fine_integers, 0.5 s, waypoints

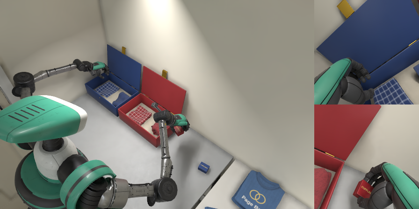R 615 -167 146, 7 -2 -100, 96 -26 7, 36, tips 15 19 125, 21 70 125, 4 70 125, -13 69 122, -28 67 109. L 630 489 145, 25 0 -97, -97 2 -25, 23, tips 15 -28 124, 21 -65 125, 4 -66 126, -13 -66 121, -27 -68 110. Base. Camera -59 -652 1205, 50 47 -73, 68 -73 -1
61534,-16679,14640,24474,18816,662,3590,1527,1919,12453,2100,7019,12531,401,6999,12529,-1276,6930,12183,-2756,6678,10948,63000,48853,14538,-20711,21046,-2660,2255,1497,-2806,12423,2123,-6548,12520,369,-6573,12558,-1263,-6605,12150,-2747,-6806,10950,0,0,0

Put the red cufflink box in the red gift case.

58611,1489,13565,22366,21847,366,2117,1468,3529,12148,2077,6160,12367,413,6539,12411,-1225,6719,12142,-2741,6727,10944,62967,48822,14480,-20712,21045,-2668,2315,1469,-2789,12447,2120,-6553,12518,372,-6578,12555,-1267,-6620,12155,-2749,-6821,10952,24,4,0
